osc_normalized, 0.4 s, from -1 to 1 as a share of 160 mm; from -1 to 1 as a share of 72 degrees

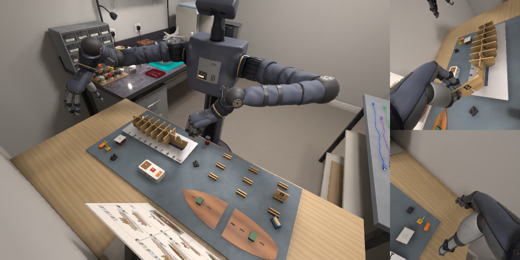R 617 -304 235, 0 0 -100, 100 0 0, 96, tips 15 -12 123, 21 106 124, 4 106 125, -13 107 122, -28 104 102. L 480 113 169, 6 -9 -99, -50 86 -11, 0, tips 15 -40 124, 24 -54 125, 6 -54 125, -10 -41 57, -22 -42 51. Base. Camera 963 327 671, -67 -30 -67, -45 89 6

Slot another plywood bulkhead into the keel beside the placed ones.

[0.000, 0.000, 0.000, 0.000, 0.000, 0.000, -1.00, 0.000, 0.000, 0.000, 0.000, 0.000, 0.000, 0.000, 0.000, 0.000, 0.000, 0.000, 0.000, 0.000, 0.000, 0.000, 0.046, -0.529, -0.042, -0.004, -0.002, -0.387, 1.00, -0.003, 0.007, 0.001, 0.000, 0.000, 0.000, 0.000, 0.000, 0.000, 0.000, 0.000, 0.000, 0.000, 0.000, 0.000, 0.000, 0.000, 0.000]
